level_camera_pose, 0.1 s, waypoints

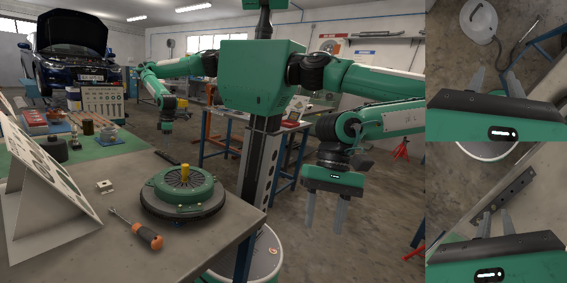R -192 370 963, 0 100 0, 20 0 -98, 22. L 264 292 367, -8 94 -33, -97 1 26, 46. Base. Camera 445, 3 33 94, 100 -9 0
R452592491500600500520500402022 L566573342492594467403501526046 B500500500

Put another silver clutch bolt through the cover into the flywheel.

R451595492500600500522500402022 L566573341492594467404501527046
